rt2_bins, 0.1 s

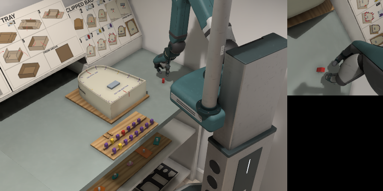R 480 -45 860, 0 -29 -96, 96 28 -8, 13, tips 15 27 124, 15 67 126, 7 44 74. Base. Camera -830 993 1979, 65 -46 -60, -57 -82 1

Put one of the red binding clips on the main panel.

0 129 126 128 141 139 101 220 128 128 128 128 128 128 128 128 128 128 128 128
